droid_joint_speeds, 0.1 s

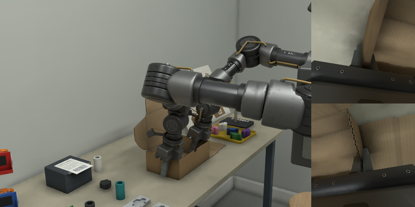R joints 101 6 -124 92 -55 -10 -5, 594 -84 20, 34 0 -94, 0 -100 0, 2. L joints 98 15 -119 95 -60 -8 -11, 578 136 17, 24 0 -97, 0 -100 0, 10. Torso joints 674. Base. Camera -123 1111 607, 58 -77 -27, -80 -60 -3

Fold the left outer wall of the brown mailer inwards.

[0.01, 0.01, 0.00, 0.04, -0.01, -0.02, 0.02, 0.69, 0.02, 0.01, 0.02, 0.04, -0.03, 0.00, 0.03, 0.96, 0.001, 0.000, 0.000, 0.00]
